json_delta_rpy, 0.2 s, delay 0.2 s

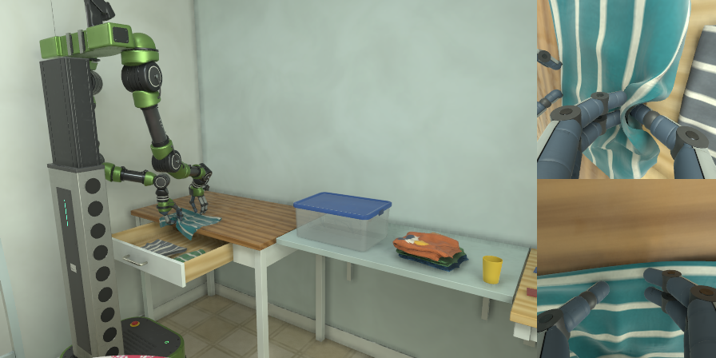R 521 -4 812, 6 -2 -100, -1 -100 2, 37, tips 0 -27 146, 12 27 147, -12 27 147. L 371 -6 799, 60 0 -80, -80 1 -60, 4, tips 0 12 145, 12 -8 145, -12 -9 145. Base. Camera -866 -1597 1400, 77 61 -20, 62 -79 -2

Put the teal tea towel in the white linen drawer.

{"right": {"position": {"x": 0.2, "y": -0.1, "z": -5.1}, "grip": 0.30}, "left": {"grip": 0.00}}
